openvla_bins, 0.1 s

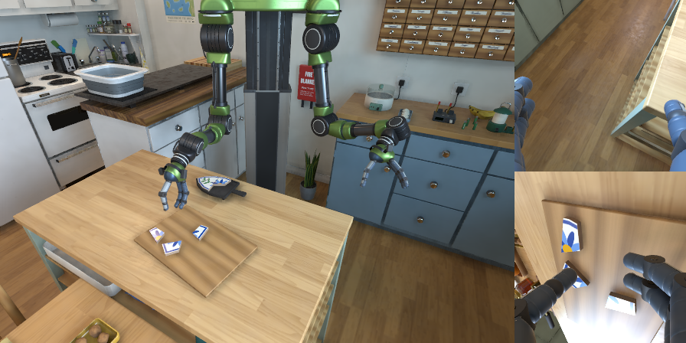R -302 120 1029, -11 99 6, 44 -1 90, 46, tips 0 -32 145, 12 31 146, -12 31 147. L 469 45 1065, -5 95 -29, -99 -2 12, 126, tips 0 75 145, 12 -74 147, -12 -74 147. Base. Camera 1591, 0 -85 -53

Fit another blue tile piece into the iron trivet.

121 138 120 149 137 125 93 128 128 128 128 128 128 128 128 128 128 128 128 128 128 128 255 128 128 128 128 128 128 128 128 128 128 128 128
